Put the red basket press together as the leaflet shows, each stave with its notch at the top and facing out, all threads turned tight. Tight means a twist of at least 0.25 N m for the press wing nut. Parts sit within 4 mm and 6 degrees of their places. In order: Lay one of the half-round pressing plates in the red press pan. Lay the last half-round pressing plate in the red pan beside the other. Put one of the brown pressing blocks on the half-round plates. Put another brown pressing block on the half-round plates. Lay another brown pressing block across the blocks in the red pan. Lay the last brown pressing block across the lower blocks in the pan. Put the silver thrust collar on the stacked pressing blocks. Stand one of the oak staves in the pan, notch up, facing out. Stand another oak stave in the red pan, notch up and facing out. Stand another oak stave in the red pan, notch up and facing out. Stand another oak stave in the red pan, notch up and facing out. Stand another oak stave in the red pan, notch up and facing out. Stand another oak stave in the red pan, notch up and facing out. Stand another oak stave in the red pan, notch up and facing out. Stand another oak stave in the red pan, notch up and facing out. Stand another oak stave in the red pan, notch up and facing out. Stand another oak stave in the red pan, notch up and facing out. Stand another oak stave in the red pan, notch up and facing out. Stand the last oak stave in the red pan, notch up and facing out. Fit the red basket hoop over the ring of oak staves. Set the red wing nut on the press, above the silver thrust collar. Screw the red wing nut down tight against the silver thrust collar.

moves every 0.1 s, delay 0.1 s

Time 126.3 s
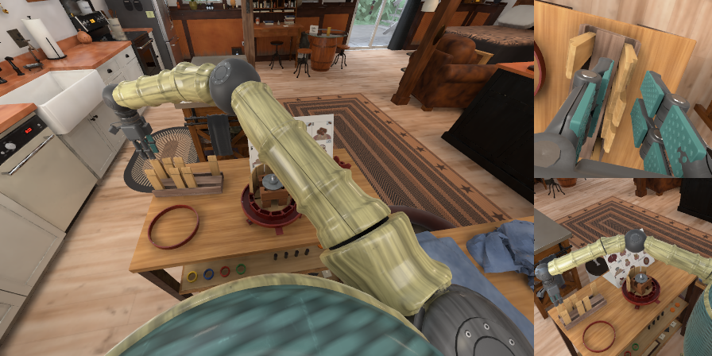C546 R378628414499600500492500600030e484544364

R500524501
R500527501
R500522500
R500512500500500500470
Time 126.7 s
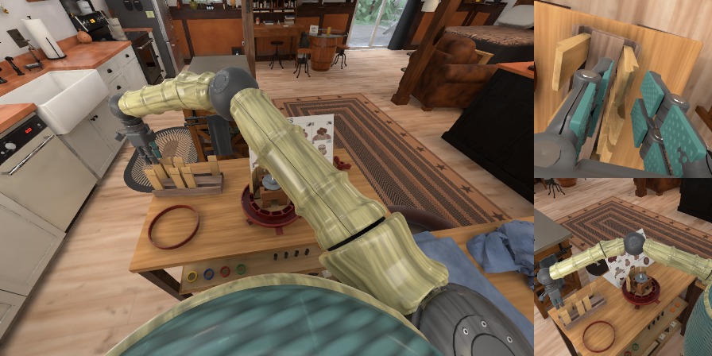C546 R378639414499600500492500600030e483549364

R501504500
hold
hold
R500499500
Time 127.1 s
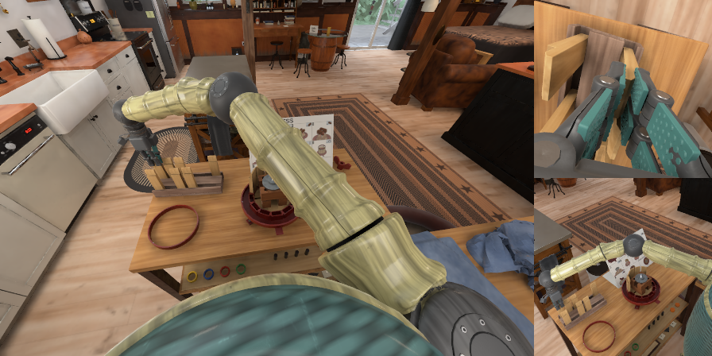C546 R378641414499600500492500600008e483550365

R500492500
R500481500e502493500
R500464499e504485499
R500450500
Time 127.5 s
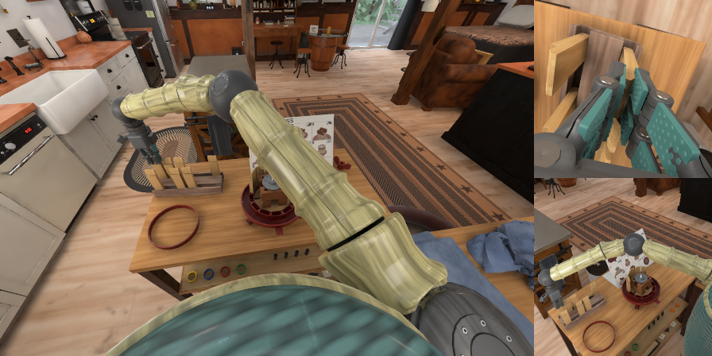C546 R378635414500600500492500600008e484546364

R500440500
R500438499
R502438499e503473492
R507441498500502499500e508474494
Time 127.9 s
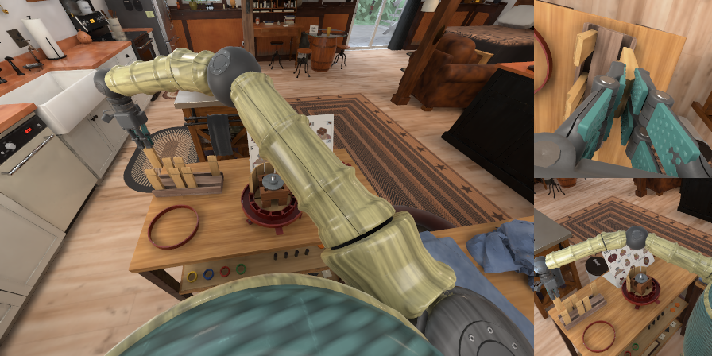C546 R378610414499600500492500600008e485533361

R525453495500507500500
R542466491499512500500
R556479489499516500500
R561490487499517500500e561462506
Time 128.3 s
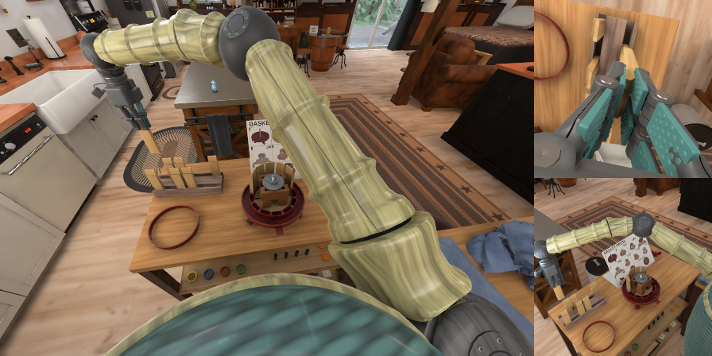C546 R391591411499600500505500600008e503516362

R562495487499517499500e561467503
R561496487499517499500e558469499
R562495487499518499500e556470495
R562495486499518500500e556473492
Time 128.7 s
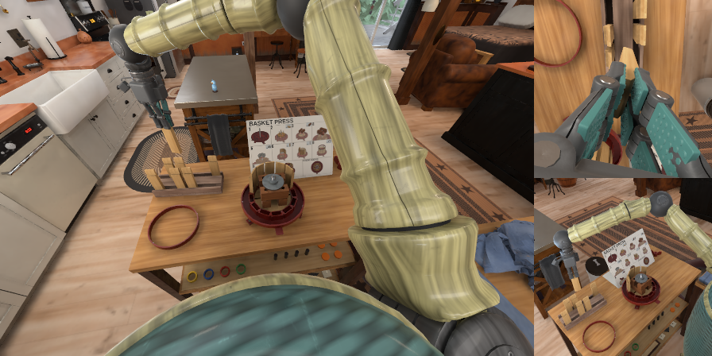C546 R417589406499600501531499595008e529501361

R562495486499517500500e555475489
R562495487499517499500e553477487
R561496487499518499500e552479485
R561496487499518499500e552481482
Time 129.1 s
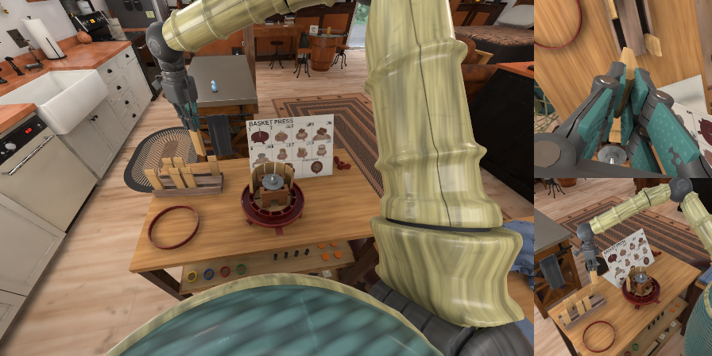C546 R444587399499600501554500584008e553491355

R562495487499517499500e552483480
R563495487499517499500e552485478
R562496486499517499500e552487476
R562496486499518499500e551490474
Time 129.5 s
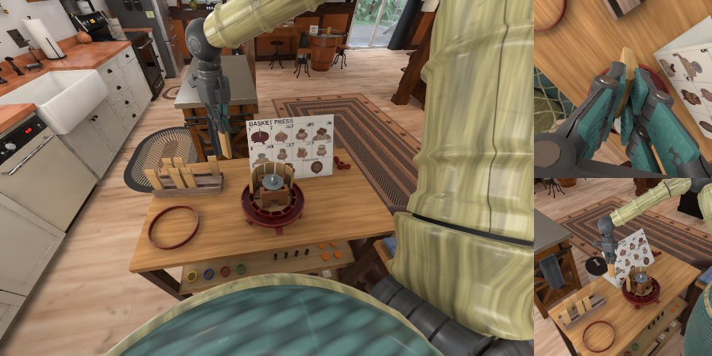C546 R471585393499600500574500567008e576484345

R562495487500518499500e551492472
R562495487500517499500e551494470
R562495486499517499500e551496468
R562495486499518499500e550499467
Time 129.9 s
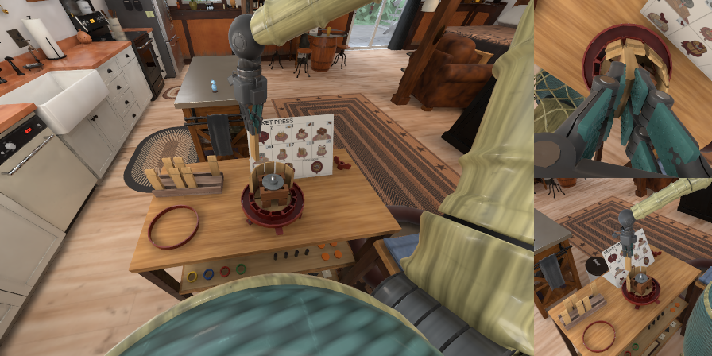C546 R497582387499600500589501546008e599481332

R562496487500518499500e550502466
R560500487500517499500e547505466
R550517489499514499500e536509477
R538536492499511499500e524512491
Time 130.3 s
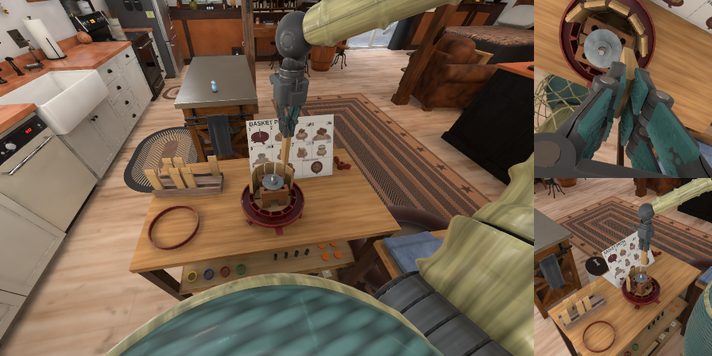C546 R525584381499600500598501520008e619484319

R520552497500506499500e507511508
R507560500500502499500e493510522
R500560500e486510527
R499555499e486510527
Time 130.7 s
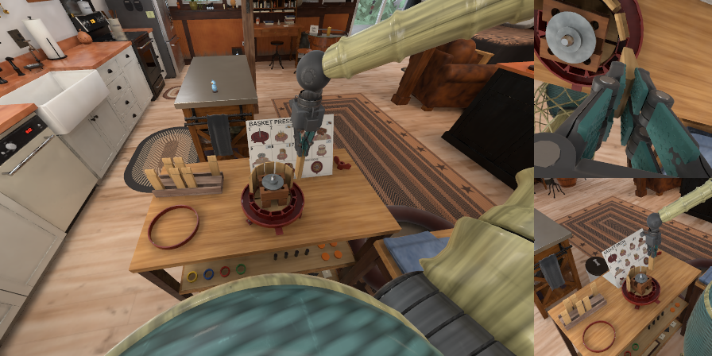C546 R530608380500600499599500515008e619489326

R500541499e489508520
R500525499e493506513
R500512499
hold
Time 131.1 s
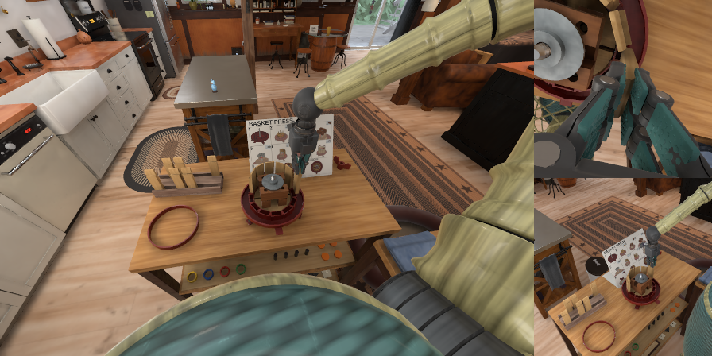C546 R530620380500600500599500515008e615492332

hold
hold
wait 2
R499500499
R498500499
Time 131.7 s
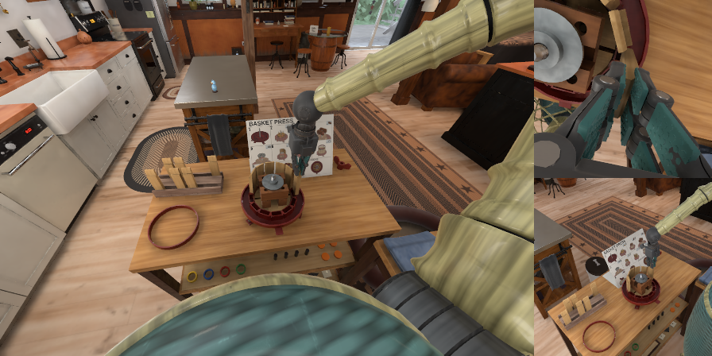C546 R531620380500600500599500515008e615492332

hold
hold
R500499500
hold
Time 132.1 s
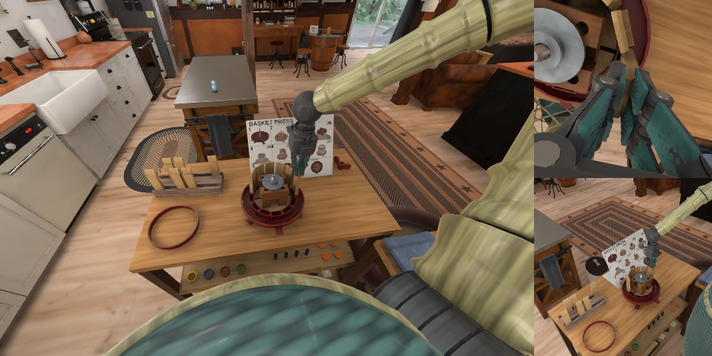C546 R530620380500600500599500515008e615491332

R499500500
R496502500
R495503500501500500500
R496503500
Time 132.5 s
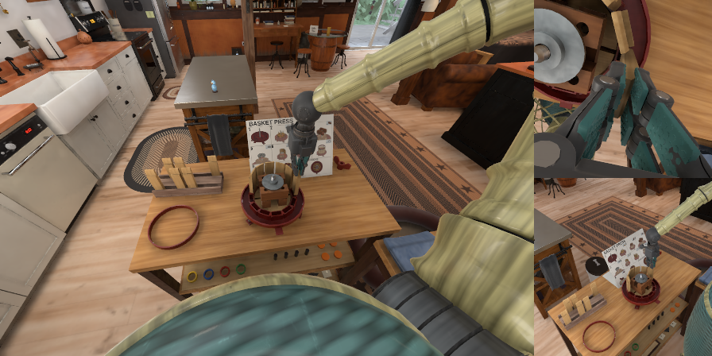C546 R529621380500600500599500515008e613491333

R499503499
R500504499
R500506500
R499506500
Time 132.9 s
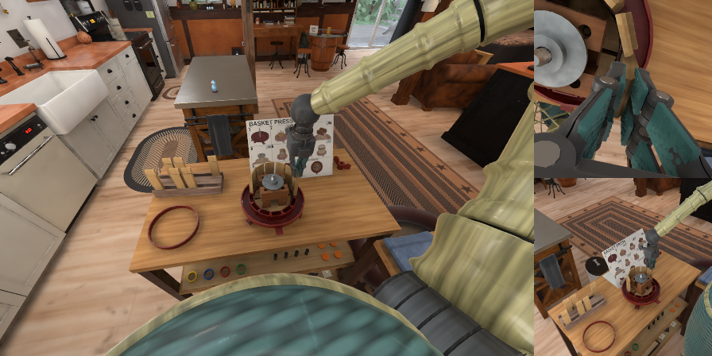C546 R529623380500600501599500515008e612491334

R499505500
R500505500
R500505500
R500505500
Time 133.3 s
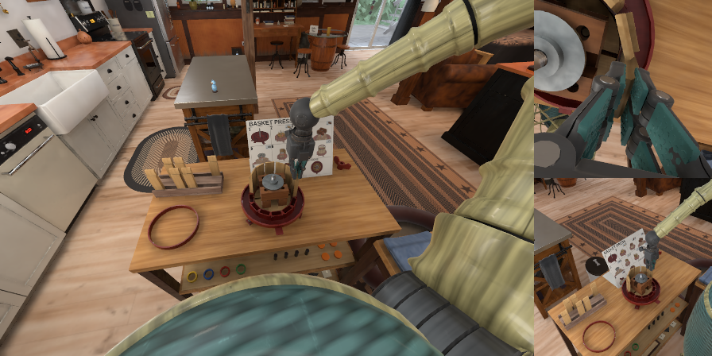C546 R529626380500600500599500515008e611492336

R499505500e501504503
R499505499e501504504
R500505499e499502503
R500505500e498501503
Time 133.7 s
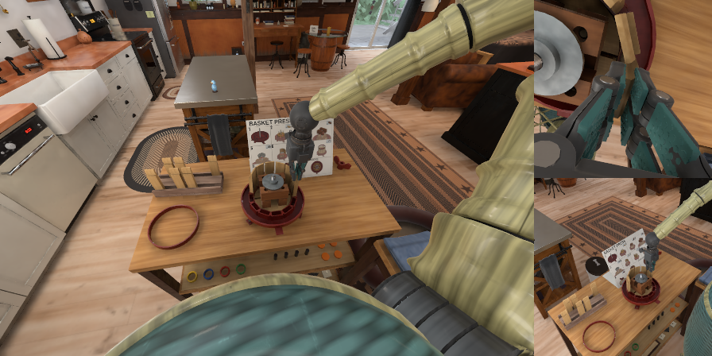C546 R529628380500600501599500515008e611493337

R499506500e498502503
R499505500e497501503
R500505500e498501503
R500505499e498501503
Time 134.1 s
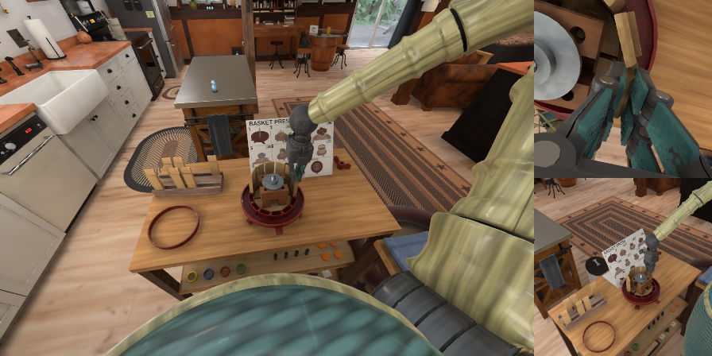C546 R529631380500600500599500515008e610494339

R500505499e498501503
R500500500
hold
R500500500
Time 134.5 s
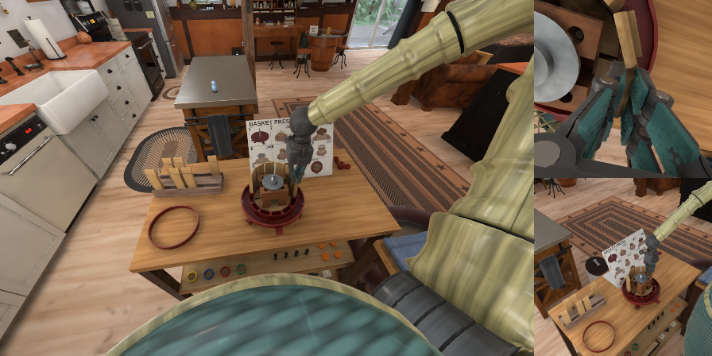C546 R529631380500600501599500515008e610494339

hold
hold
hold
R499500500500500500514
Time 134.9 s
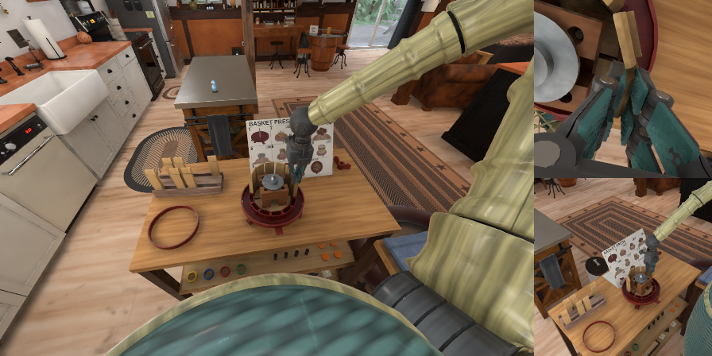C546 R529631380500600501599500515008e610494339

hold
hold
hold
R500499499
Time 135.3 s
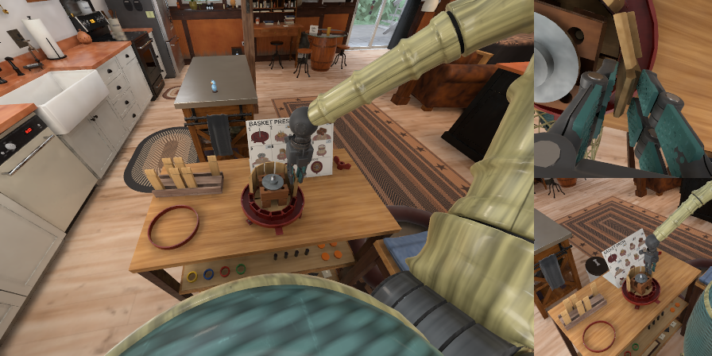C546 R529631380500600501599500515022e610494339

R500493500
R499485500
R492471503e505493489
R483460507500498500508e500491490
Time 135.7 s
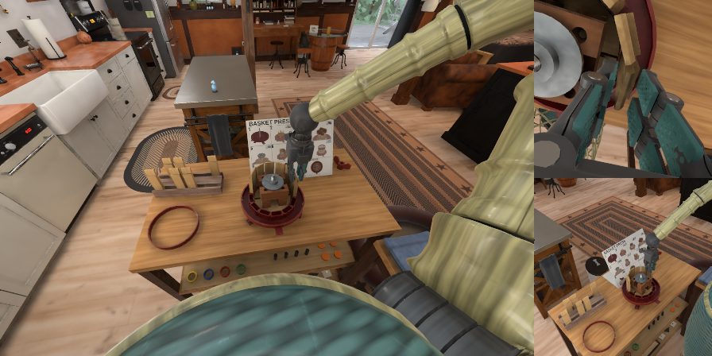C546 R528625380499600501599500515022e611492336

R469466513499488500500e488496504
R455481519499475500500e475506523
R446497524500470499500e464512535
R444507525500471500500
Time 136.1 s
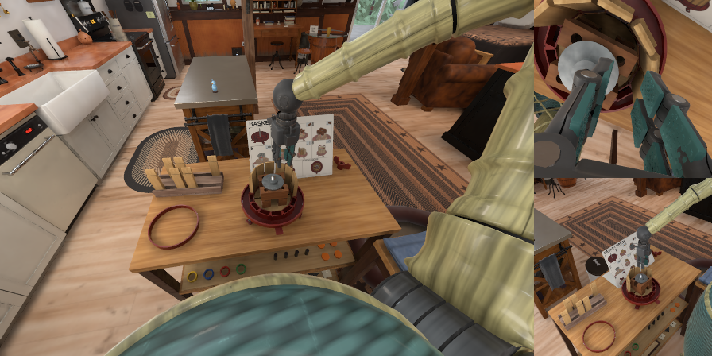C546 R508615390500600500588500548030e601493343

R444510524500472500500
R443510524500473501500e456520535
R443511524500473501500e457523533
R444512524500473501500e457524530
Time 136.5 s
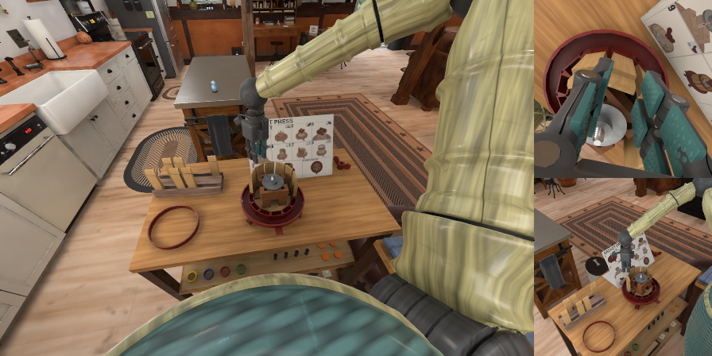C546 R487619399500600499565501576030e582501359

R444511524501473501500e456525528
R444511524501473501500e455526525
R444511524501473501500e454528523
R444511524501473501500e454530521
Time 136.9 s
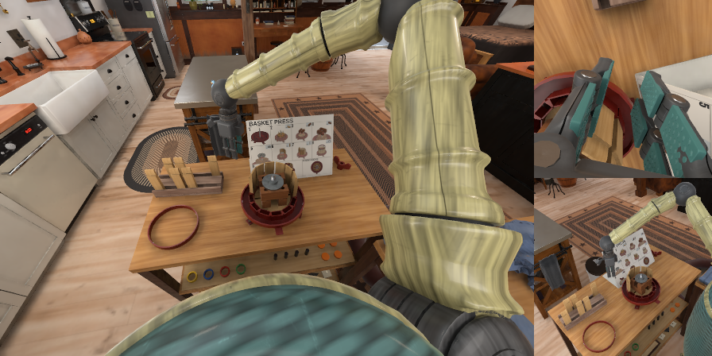C546 R463623410500600499530501595030e562512370

R447511523501475501500e456528517
R452510520501478501500e459527514
R464507515501483501500
R477505510501489500500
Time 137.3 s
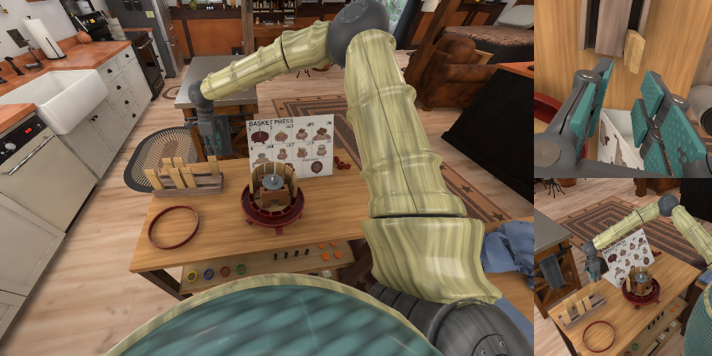C546 R442628420500600499496501600030e545523376

R489502505501494500500
hold
R500500500
R500500500500500501500
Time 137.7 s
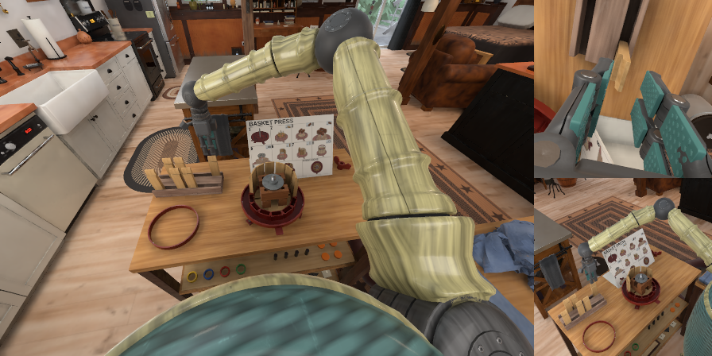C546 R440628420500600500493500600030e542525376

hold
R500501500
R500507499
R500515498
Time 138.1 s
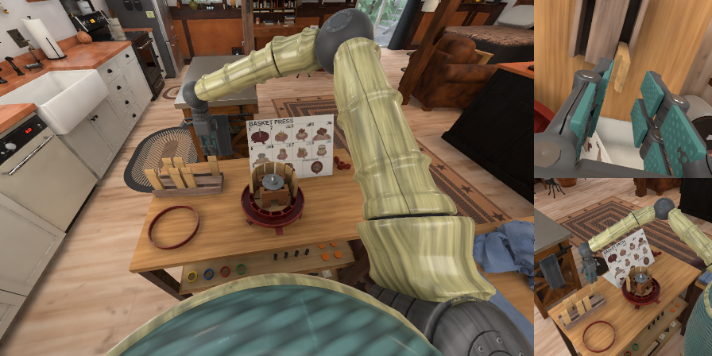C546 R440629420499600499493501600030e542525377

R499522498
R499526499e497514505
R499522499
R500514500500499500470
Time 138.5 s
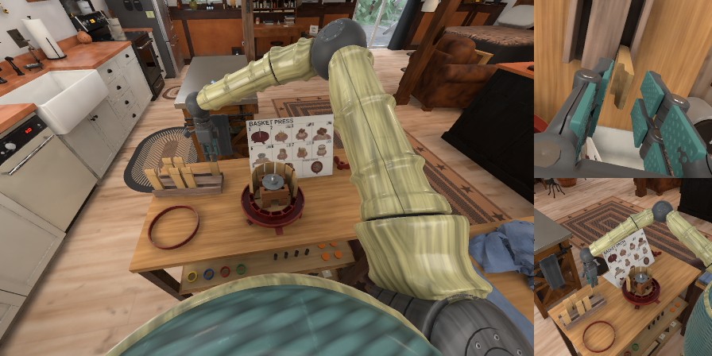C546 R440640420499600499493501600030e541530378

R500505500
R500502499
hold
hold
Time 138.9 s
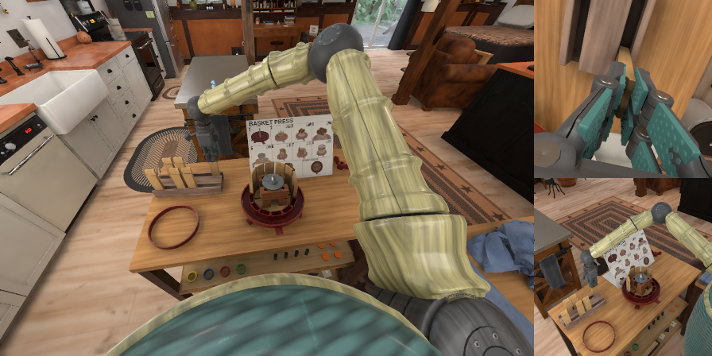C546 R440640420499600499492501600008e540531379

R500494500
R500486500
R500469499
R501455498500501500500e509479492
R508455490500509500500e516474490
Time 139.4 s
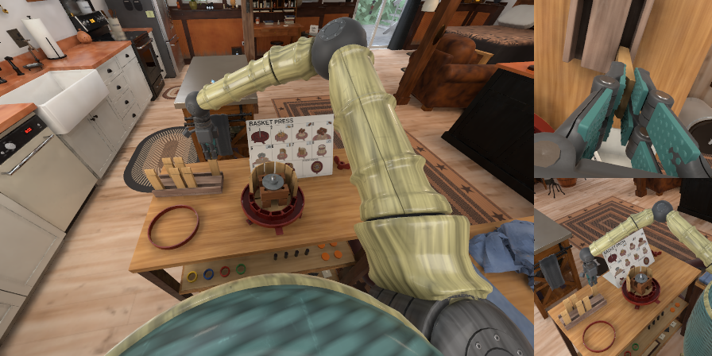C546 R440631420499600499492500600008e543524376

R517466479500519500500e521468486
R526480468500529500500e524464482
R530491460499536500500e524464480
R533497457499539500500e523464478
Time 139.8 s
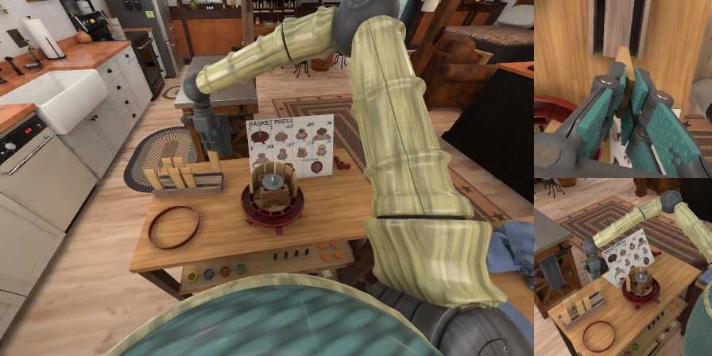C546 R448619409499600501525500597008e552509369

R534498456499539499500e520464475
R535498457499539499500e517464473
R534498458499539499500e514464471
R532499461499540500500e510465470
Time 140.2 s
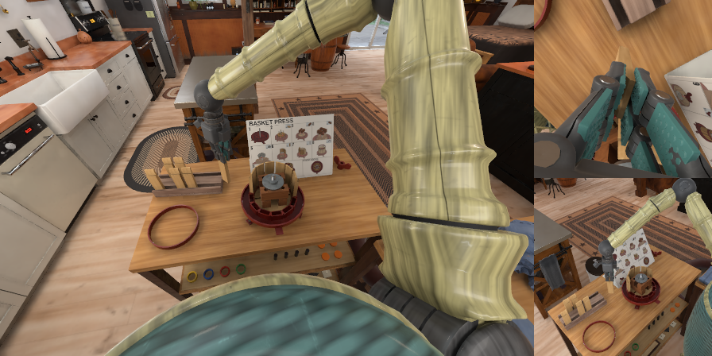C546 R463618391499600501575500567008e560493357

R531500465499539500500e506467470
R532501471499531500500e508474474
R534503475499522499500e513481478
R529505484499512499500e514490487
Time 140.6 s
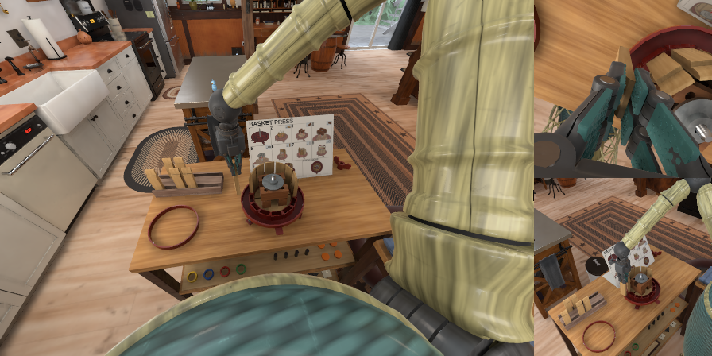C546 R479619375499600500598501518008e565482345

R522505494e512497494
R511504499e507500499
R503502500e502500500
Re499499500
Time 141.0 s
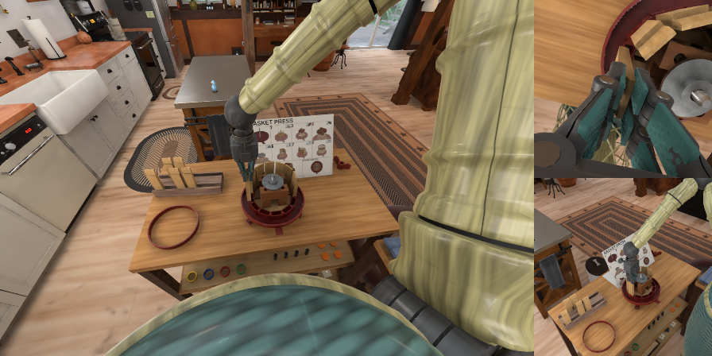C546 R485620373500600500599500515008e568481344

hold
hold
R502501501
R503502501
